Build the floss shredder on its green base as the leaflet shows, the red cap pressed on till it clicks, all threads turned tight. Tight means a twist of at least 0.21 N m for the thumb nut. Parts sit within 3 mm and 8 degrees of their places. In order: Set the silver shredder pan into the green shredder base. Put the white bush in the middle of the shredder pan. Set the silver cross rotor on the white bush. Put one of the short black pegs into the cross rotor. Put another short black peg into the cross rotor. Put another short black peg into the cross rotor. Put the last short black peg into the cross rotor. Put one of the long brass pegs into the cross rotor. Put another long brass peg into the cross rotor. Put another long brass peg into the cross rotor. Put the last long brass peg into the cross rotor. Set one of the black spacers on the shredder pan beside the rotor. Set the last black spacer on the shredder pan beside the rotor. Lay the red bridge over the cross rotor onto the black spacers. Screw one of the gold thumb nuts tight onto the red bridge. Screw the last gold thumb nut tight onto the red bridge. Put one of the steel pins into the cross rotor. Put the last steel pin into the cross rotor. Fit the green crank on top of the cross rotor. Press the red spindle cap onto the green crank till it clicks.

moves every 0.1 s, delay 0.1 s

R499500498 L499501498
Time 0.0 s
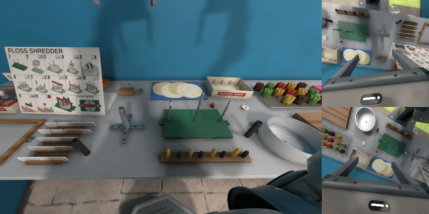C541 R574491351500600500404500473128e605465283 L477495344500600500404500473128e446462272

hold
R499501498
Re501497501 Le499496501
Re503495501 Le498492499
Re505493501 L499501498e497488498
Re506492500 Le496487498
Re507491500 Le495485498
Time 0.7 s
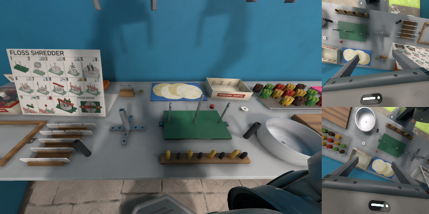C541 R574494351500600500404500473128e607466283 L477499344500600500404500473128e445461270

Re508489500 Le495483498
R499501499e508488500 Le495480497
Re509487500 Le495479497
Re510486501 Le495477498
Re511485501 Le494476499
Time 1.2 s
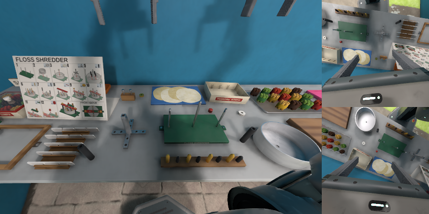C541 R574502351500600500404500473128e610469282 L477506344500600500404500473128e443461269

Re511484501 L499501499e494475499
Re511483501 Le495475499
Re510483501 Le496475500
Re510483501 Le496475501
Re510484502 Le496475501
